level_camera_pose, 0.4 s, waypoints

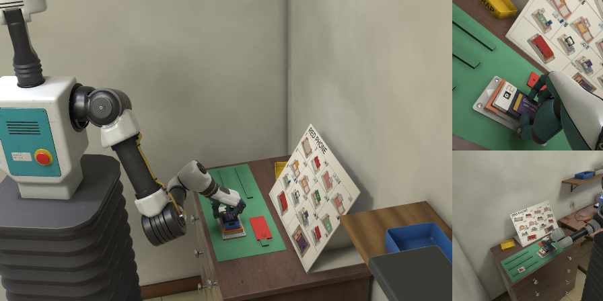R -53 1168 1546, 1 100 0, 98 -1 20, 18, tips 17 24 107, 17 68 108, 7 45 63, -10 43 56, -22 42 51. Base. Camera 1196, -3 51 86, 100 5 0
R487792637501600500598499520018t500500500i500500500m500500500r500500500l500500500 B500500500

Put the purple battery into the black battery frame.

R487792636501600500598499520022t499497500i500503500l501499500
